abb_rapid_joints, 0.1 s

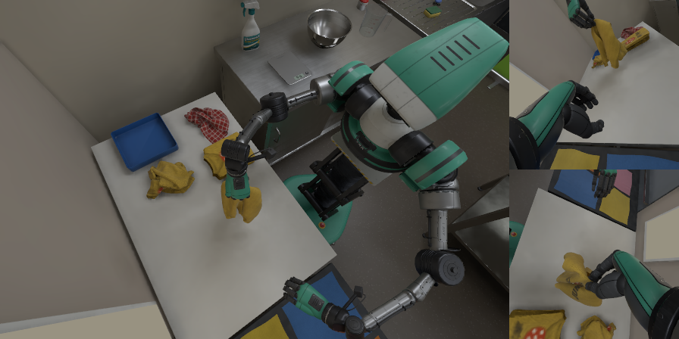R joints 86 17 -50 62 70 -104 -30, 574 -107 1108, -13 -36 -92, 36 85 -38, 0, tips 18 37 125, 20 52 126, 8 50 126, -12 47 122, -28 49 109. L joints 66 54 -61 66 127 -66 -75, 581 266 973, 12 -32 -94, -33 88 -34, 33, tips 15 -23 124, 21 -71 125, 4 -71 125, -12 -72 122, -27 -73 109. Torso joints 292. Base. Camera 743 164 1916, -28 -34 -90, -83 55 5
T_ROB_R: MoveAbsJ [86.0,16.7,-50.4,62.0,69.7,-104.4,-29.6], vmax, fine, tool0;
T_ROB_R: g_MoveTo 0.0;
T_ROB_R: Set_thumb [17.6,37.4,125.3];
T_ROB_R: Set_index [20.4,52.2,126.2];
T_ROB_R: Set_middle [8.2,50.2,125.5];
T_ROB_R: Set_ring [-12.3,47.0,121.5];
T_ROB_R: Set_little [-27.5,48.8,109.3];
T_ROB_L: MoveAbsJ [66.4,54.3,-60.6,66.3,127.0,-65.6,-74.5], vmax, fine, tool0;
T_ROB_L: g_MoveTo 32.9;
T_ROB_L: Set_thumb [14.7,-22.8,124.1];
T_ROB_L: Set_index [20.7,-70.7,125.2];
T_ROB_L: Set_middle [4.2,-70.7,125.5];
T_ROB_L: Set_ring [-12.3,-71.5,121.7];
T_ROB_L: Set_little [-27.3,-73.4,109.4];
Set_torso [291.7];
Set_base [0.0,0.0,0.0];

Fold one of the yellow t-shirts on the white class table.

T_ROB_R: MoveAbsJ [86.8,17.7,-50.7,60.6,71.1,-106.5,-39.0], vmax, fine, tool0;
T_ROB_R: Set_thumb [19.1,73.7,107.3];
T_ROB_R: Set_index [19.3,31.8,117.0];
T_ROB_R: Set_middle [4.9,40.1,120.8];
T_ROB_R: Set_ring [-12.5,47.2,121.2];
T_ROB_R: Set_little [-27.4,49.1,109.2];
T_ROB_L: g_MoveTo 33.0;
T_ROB_L: Set_thumb [14.8,-22.6,124.1];
T_ROB_L: Set_index [20.6,-70.8,125.1];
T_ROB_L: Set_middle [4.2,-70.8,125.4];
T_ROB_L: Set_ring [-12.3,-71.6,121.7];
T_ROB_L: Set_little [-27.3,-73.6,109.4];
